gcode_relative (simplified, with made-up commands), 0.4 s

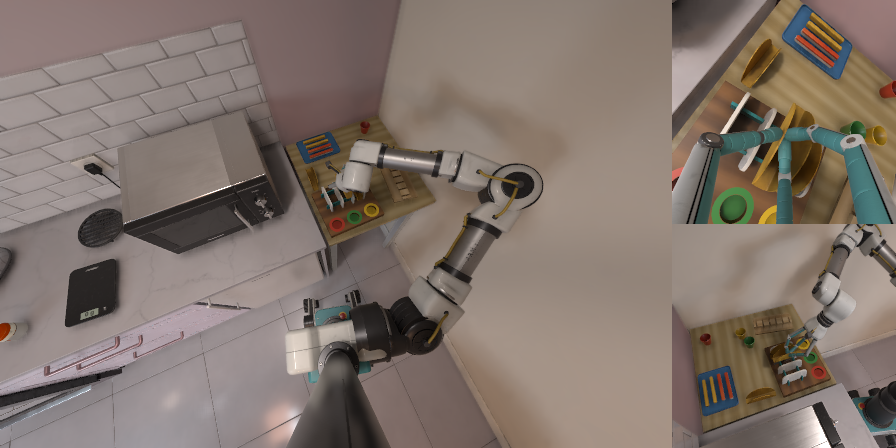R 593 -114 1039, 54 6 -84, 26 -96 11, 2, tips 0 -8 200, 6 4 199, -5 4 200. Base. Camera 90 -17 1814, 38 -6 -92, -16 -99 0

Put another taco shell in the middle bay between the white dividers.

G91 G1 X-1.1 Y0.2 Z-1.9 A0.0 B0.0 C0.0 S0.0
